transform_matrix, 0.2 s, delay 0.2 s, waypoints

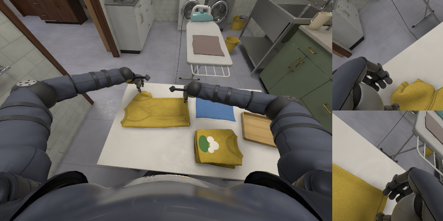R 581 -125 63, 0 0 -100, 100 -9 0, 32, tips 15 23 124, 21 70 125, 4 71 125, -12 71 122, -27 73 110. L 660 172 78, 0 -1 -100, -100 9 0, 36, tips 15 -21 124, 21 -72 125, 4 -72 125, -13 -73 122, -28 -76 110. Base. Head 0 57. Camera 120 0 632, 54 0 -84, 0 -100 0
right matrix: 0.094 0.996 -0.003 0.581 0.996 -0.094 -0.003 -0.125 -0.003 -0.003 -1.000 0.063; gripper: 0.032; thumb: 0.015 0.023 0.124; index: 0.021 0.070 0.125; middle: 0.004 0.071 0.125; ring: -0.012 0.071 0.122; little: -0.027 0.073 0.110
left matrix: -0.092 -0.996 -0.004 0.660 -0.996 0.092 -0.005 0.172 0.006 0.003 -1.000 0.078; gripper: 0.036; thumb: 0.015 -0.021 0.124; index: 0.021 -0.072 0.125; middle: 0.004 -0.072 0.125; ring: -0.013 -0.073 0.122; little: -0.028 -0.076 0.110
base: 0.000 0.000 0.000
head: 0.001 0.999

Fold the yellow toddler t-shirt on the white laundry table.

right matrix: 0.093 0.996 0.009 0.580 0.996 -0.093 -0.004 -0.125 -0.003 0.010 -1.000 0.063; gripper: 0.033; middle: 0.004 0.070 0.125; ring: -0.012 0.072 0.122
left matrix: -0.087 -0.996 0.009 0.661 -0.996 0.087 -0.004 0.173 0.004 -0.010 -1.000 0.078; gripper: 0.037; index: 0.021 -0.073 0.125; ring: -0.013 -0.072 0.122; little: -0.028 -0.075 0.110
head: -0.002 0.999
